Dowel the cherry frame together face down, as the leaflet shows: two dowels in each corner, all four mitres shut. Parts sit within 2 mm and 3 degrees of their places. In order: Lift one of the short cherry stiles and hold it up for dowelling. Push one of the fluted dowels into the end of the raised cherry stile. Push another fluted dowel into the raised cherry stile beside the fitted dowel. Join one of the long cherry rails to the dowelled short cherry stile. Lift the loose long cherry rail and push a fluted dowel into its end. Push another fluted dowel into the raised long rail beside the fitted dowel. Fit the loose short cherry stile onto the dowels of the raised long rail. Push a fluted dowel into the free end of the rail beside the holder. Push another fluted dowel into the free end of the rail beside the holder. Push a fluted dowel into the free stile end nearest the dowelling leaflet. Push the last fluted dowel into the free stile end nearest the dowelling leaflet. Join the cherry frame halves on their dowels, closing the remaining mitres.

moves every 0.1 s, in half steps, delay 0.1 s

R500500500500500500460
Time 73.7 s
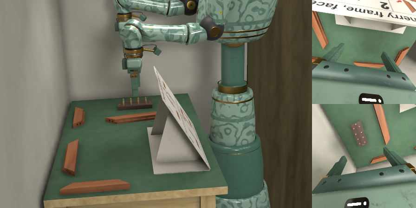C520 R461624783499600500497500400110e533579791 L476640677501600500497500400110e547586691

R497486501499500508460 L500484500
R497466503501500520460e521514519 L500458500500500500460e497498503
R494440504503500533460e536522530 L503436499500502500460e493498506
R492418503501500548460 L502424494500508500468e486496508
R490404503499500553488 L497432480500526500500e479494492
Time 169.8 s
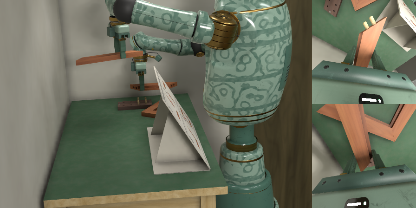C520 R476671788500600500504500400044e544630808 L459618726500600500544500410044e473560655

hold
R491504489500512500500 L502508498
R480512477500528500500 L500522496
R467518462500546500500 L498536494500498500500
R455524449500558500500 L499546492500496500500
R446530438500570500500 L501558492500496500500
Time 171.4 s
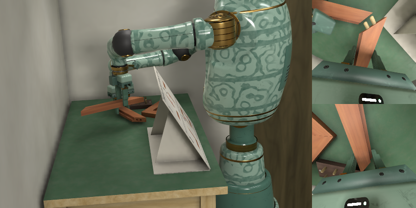C520 R453690763500600500416500446044e523626778 L458668720500600500552499415044e470590652

L499574492502496502500
L498562494
L500550496
L500538498
L500526500
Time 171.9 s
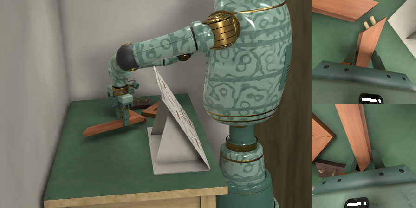C520 R453690763500600500416500446044e523626778 L457688717500600500555500417044e473602654

L500512500
hold
L502498500500498500500
hold
hold
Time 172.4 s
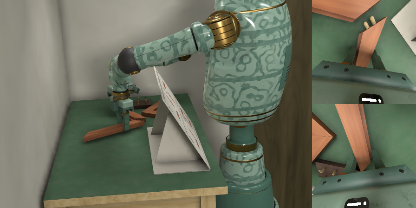C520 R453690763500600500416500446044e523626778 L457692717500600500556500417044e474604654

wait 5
R502498500
hold
hold
R501504492 L500502498
R499510486 L500508498
R499512488 L502508500
R500508496 L502506500
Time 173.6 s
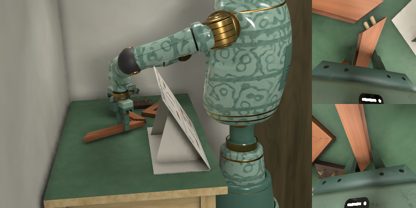C520 R453691762500600500416500446044e523626776 L457693717500600500556500417044e474605654

L500504500
L500504500
hold
R500502500
hold
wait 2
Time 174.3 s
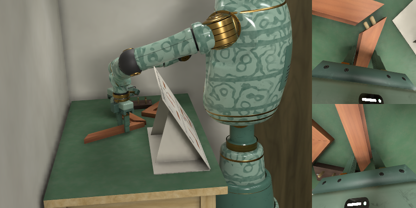C520 R453692761500600500416500446044e523626776 L457693717500600501556501417044e474606655

hold
hold
hold
R498502502
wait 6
R500502498
R498502496500502500500
R496502494
R499502492
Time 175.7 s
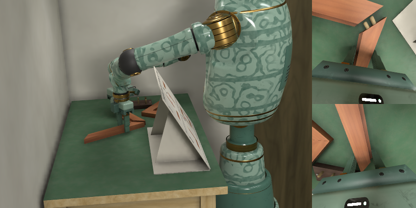C520 R452692761500600500416500446044e522626775 L457693717500600501556500417044e474606655

R499502492
R500502494
R499502492
R499502488
R499502486
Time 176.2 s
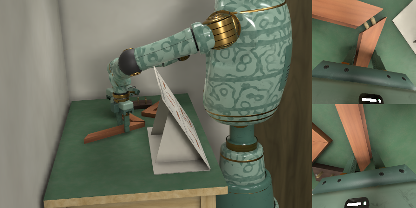C520 R452692760500600500416500445044e522625774 L457693717500600501555500417044e474606655

R500500500500502500500 L500498500500500500500
R502500502
hold
hold
hold
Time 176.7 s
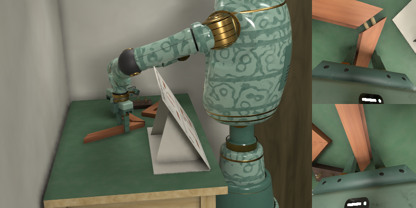C520 R452692760500600500416500446044e522625774 L457693717500600500555500416044e474606655

hold
R502502500
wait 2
R506502504500502500500
R507502509500504500500
R505500508
hold
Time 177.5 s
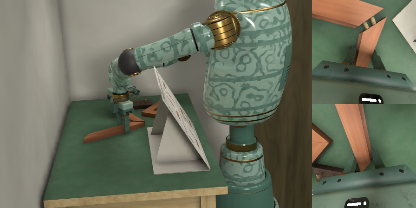C520 R452692761499600500415499447044e523626775 L457693717500600501555500417044e474606655

R502500502
hold
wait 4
R502502502 L500502500
R502502504500498498500
L502502500
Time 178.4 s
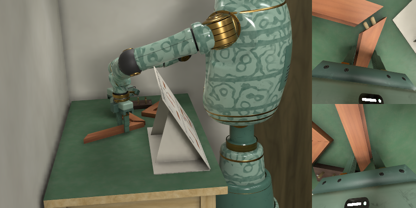C520 R452692761499600500415499447044e523626776 L457693717500600501555501417044e474606655

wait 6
R500502500
hold
hold
hold
hold
hold
R500502500500500500500
R498502500
hold
hold
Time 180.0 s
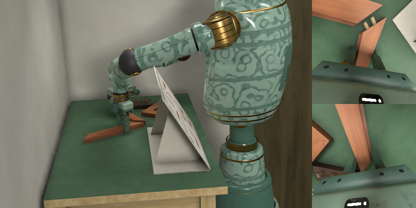C520 R452692762500600500416500446044e522626775 L457693717500600501555501417044e474606655

hold
hold
hold
hold
hold
R502502498
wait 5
R502502496
hold
hold
R502502494500498500500
R503502492
R503502490
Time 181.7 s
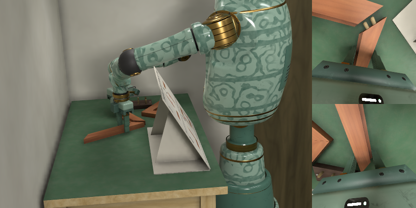C520 R452692761500600500416500446044e523626775 L457693717500600501555501417044e474606655

R501502490
R501502492
R499502492
R499502490
R499502486
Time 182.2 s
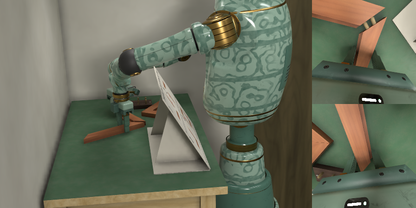C520 R452692760500600500416500445044e522626774 L457693717500600501555501417044e474606655

R499502484
R500500500500502500500 L500498500
hold
hold
R502500500
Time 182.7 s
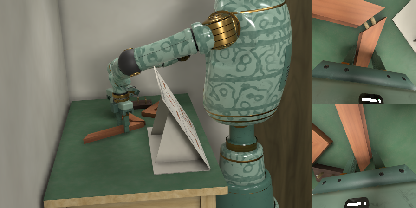C520 R452692760500600500416500445044e522626774 L457693717500600500555500417044e474606654

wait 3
R502502500
hold
hold
R504502506500502500500
R505502510500504500500
hold
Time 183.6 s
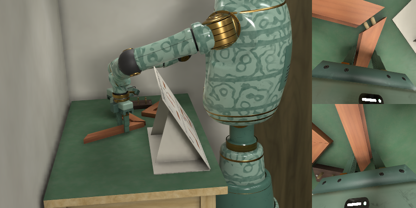C520 R452692760499600500416499446044e523626775 L457693717500600501555500417044e474606654

R502500504
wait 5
L500502500
R500502502
L502502500
hold
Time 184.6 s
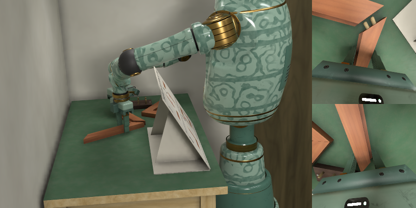C520 R452692761499600500415500447044e523626775 L457693717500600501555501417044e474606655

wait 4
R500502502
R500502502500498498500
hold
hold
R500502500
hold
hold
hold
R498502500500502500500
hold
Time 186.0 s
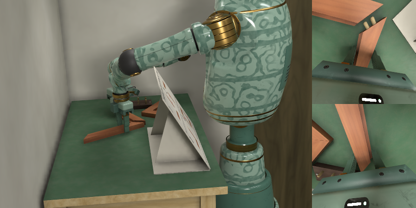C520 R452692761500600500416500446044e522626775 L457693717500600501555501417044e474606654

hold
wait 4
R502502498
R504502498500498500500
hold
hold
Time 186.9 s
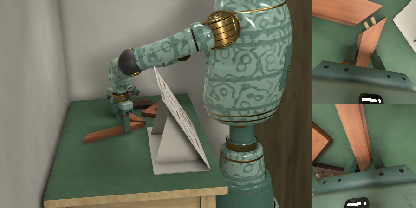C520 R452692761499600500416499446044e522626775 L457693717500600501555501417044e474606654

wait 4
R502502498
R500502494
R501502492
R501502492
R501502492
R499502492
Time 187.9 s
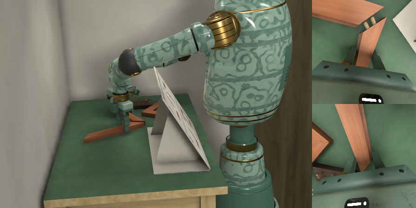C520 R452692760500600500416500446044e522626774 L457693717500600501555501417044e474606654

R499502492
R499502490
R501502490
R501502490
R499502488
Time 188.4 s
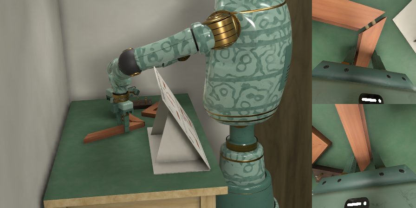C520 R452692758500600500416500446044e522625773 L457693717500600501555501417044e474606654

R499500488
R499502490
hold
hold
hold
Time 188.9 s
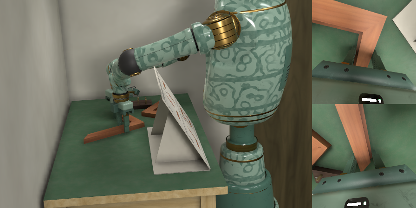C520 R451692757500600500416500446044e521625771 L457693717500600501555501417044e474606654

hold
hold
R500498500 L500498500
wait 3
R502500500500500500512 L502500500500500500512
hold
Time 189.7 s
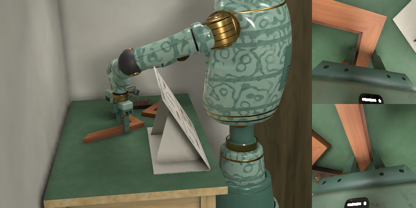C520 R451692757500600500416500446044e521625771 L457693717500600500555500417044e474606655

hold
hold
R500482498
R500464498
R502460498
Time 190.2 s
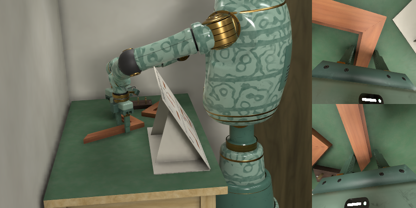C520 R451690756500600500416500446056e521625772 L457694717500600500555500417056e474606655

R504464500500498500466 L500496500
R508470507500484500500 L500482500
R515472517500468500500 L502468500
R524464528500444498500 L502462500
R532456536500426498500 L502464502500500500507
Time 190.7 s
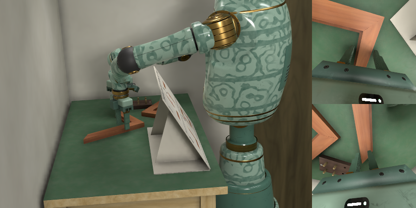C520 R453681759499600500427500432022e523626777 L457689717500600501555500417056e473604654

R537452541498412498500 L497470516502494498500
R539452543498404498500 L494478532504488494500
R535454543500402498500 L489480543507484492500
R533460538500404498500 L489480545509484493500
R528470530500416498500 L489478545509484493500
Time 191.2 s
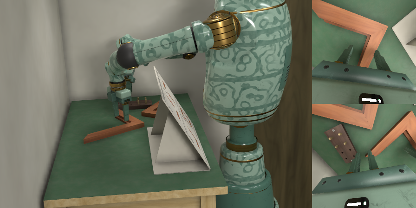C520 R463668770499600500503500400022e530628791 L455682724504600504563501422063e473601657

R522480524500432498500 L489478545509482493500
R517486517500448498500 L489478547509482493500
R513492515500454500500 L489478547507484492500
R515494515500442500500 L489478545507484492500
R519494519500426498500 L489478545509482493500
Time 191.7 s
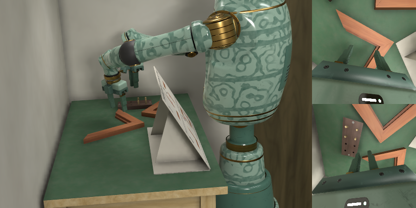C520 R468664775499600500558500418022e534627799 L452676737510599512574500433063e474600666

R519496521500416498500 L491480541508484495500
R519498521500414500500e517500521 L492484533506488496500
R517500515500426500500e515502517 L495490520504492498500
R513502513500442500500e512506507
R509504509502450500500e512512499
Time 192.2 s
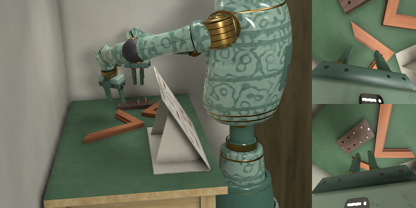C520 R473664780500600500597500477022e538628804 L450673746513597519581500442063e477600674

R507506509506450502500
R505514510513440509500
R503522514523426518500 L502498500
R501528514530418524500 L502498500
R497528512534422528500
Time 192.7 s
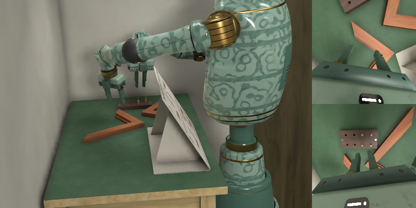C520 R474668783488599510593508535022e543634803 L450673745513597519581501442063e477600674

R498518506525450520500
R498506502509482509500
hold
R500500498
hold
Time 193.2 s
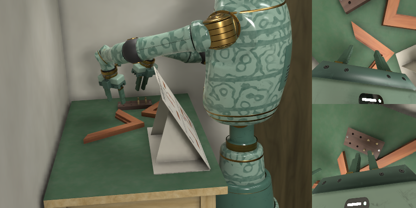C520 R473671785472594518577511562022e552639804 L450673745513597519581501442063e477600674

hold
R496514504517468517500
R492528505536436535500
R494530504539430539500
R494524500536438537500
R494518498526452528500
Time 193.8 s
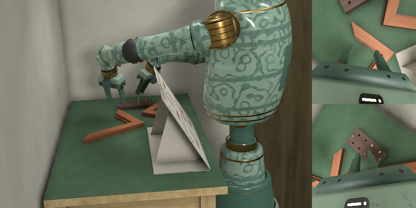C520 R472676785449583522549508587022e561639810 L450672745513597519581501442063e477600674

R496512498517468519500
R498506498509484511500
hold
hold
hold
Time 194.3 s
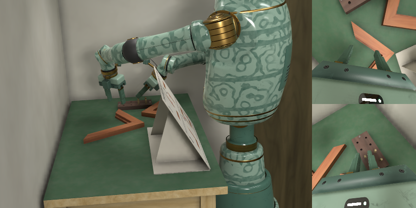C520 R471679785432571518525500597022e568636816 L450672745513597519581501442063e477600674

hold
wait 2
R500514500
R500528500498500502500
R500534500
R502528500500500500500
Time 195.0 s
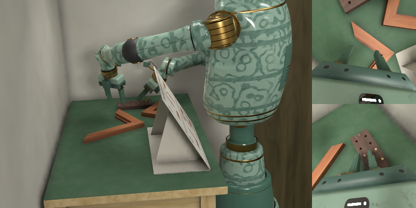C520 R471683785431570517525501597022e568637815 L450673745513597519581501442063e477600674

R502516500
hold
hold
R502500500500500500478
hold
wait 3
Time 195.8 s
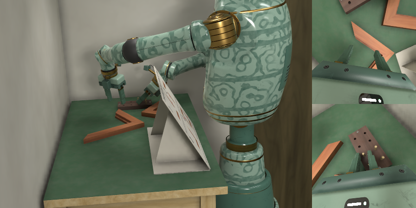C520 R471686785431571518525500597022e569638814 L450672745513597519581501442063e477600674

hold
hold
hold
hold
hold
R500484500
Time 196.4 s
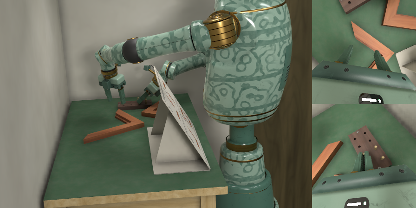C520 R471686785431571518525500597007e569638814 L450673745513597519581501442063e477600674

R500472500
R500470500
R500474498498502500500
R500482496490510503500
R499490492477520506500
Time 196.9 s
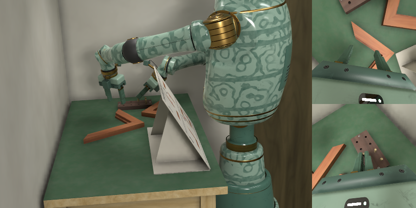C520 R471680785431571517527502596007e568637816 L450672745513597519581501442063e477600674

R497494486461532509500
R495492482447542512500
R495490480439550516500
R496488478433554517500e523540456
R496488476431556515500
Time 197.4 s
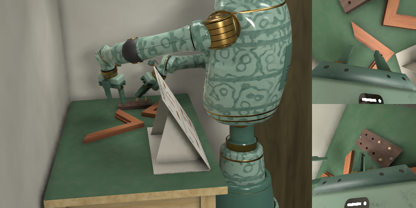C520 R469677780428569510558551564007e573644808 L450673745513597519581501442063e477600674

R496488478429558515500
R494486477429558515500
R494488477429556513500
R494488477429554513500
R496486478429554513500
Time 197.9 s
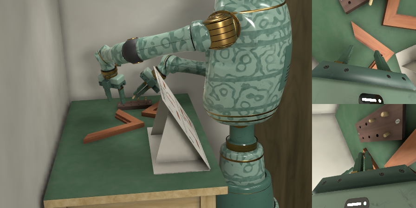C520 R467674774423564503563576483007e578654791 L450672745513597519581501442063e477600674

R495488480435548510500
R495490482445540508500e509520424
R497492488459530507500
R499496492474520504500
R500498496488510501500
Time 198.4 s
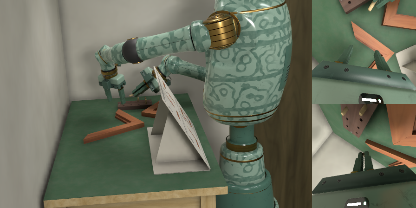C520 R466672770420560501544561434007e580659776 L450672745513597519581501442063e477600674

hold
R500498500500500500500
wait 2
B496496495
B490489486
B484483477
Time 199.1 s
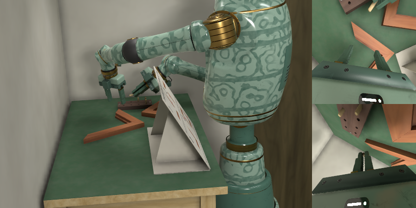C520 R467672771420560502542559431007e581659773 L450673746513597519581500442063e477600675

R508498504498500502500 B478477469
B473472463
B471470460
B470469459
B470470460
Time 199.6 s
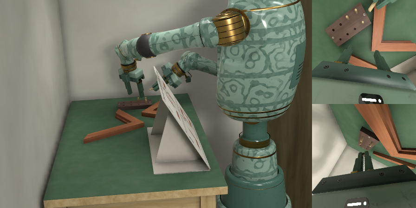C520 R492672791420559511533558426007e606659780 L473673769515597517574501432063e491600695

B473473464
B478477470
B484483478
R496500499 B491490487
hold
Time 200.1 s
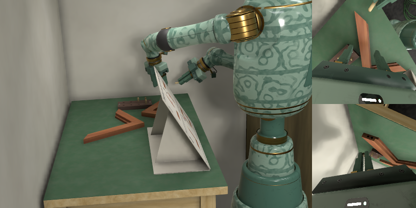C520 R521671809422559520524558422007e632659784 L499672789517597515565501424063e507600713

hold
hold
hold
hold
R502520498 L503510506500488500500
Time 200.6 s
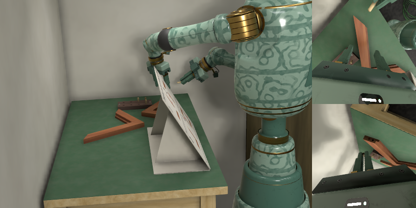C520 R522672810422559521523558422007e634659785 L500672791517597515564501423063e508600715

R499542496 L504524509500476500500
R500548498502500500500 L509534515500466500500
R502540498 L510538519500460500500
R502524498 L509532515500466500500
L506522509500476500500
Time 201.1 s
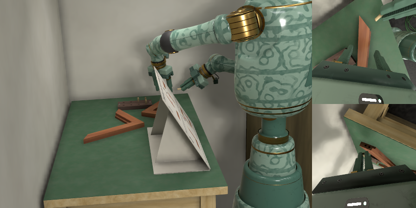C520 R522681810422559522523559423007e635659784 L502679794513597518580500441063e511603717

L503510506500488500500
hold
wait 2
L500500498
hold
hold
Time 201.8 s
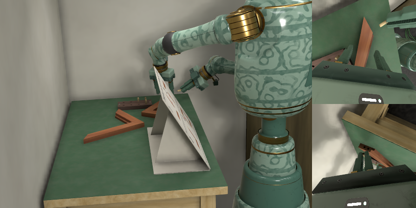C520 R522682810422559522523559423007e635659784 L502682795511597519586500450063e512605718

hold
L504522497
L503544493
L501550494
L500542498
L502524500
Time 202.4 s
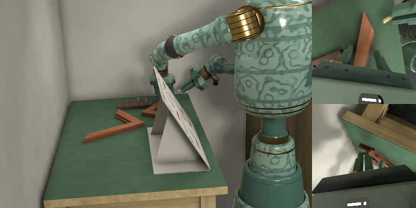C520 R522682810422559522523559423007e635659784 L503691794512597519586500450063e517611720

L502508500
hold
hold
hold
L500498502
L500498502502500502460
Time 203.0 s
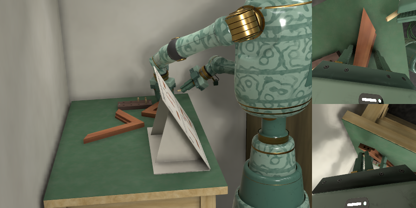C520 R522682810422559522523559423007e635659784 L503693794511597519586500450063e517611720

L502498502502500502460
L500498500500498500460
L500500500500500500490
L502500500500500500490
L502498500500500500490
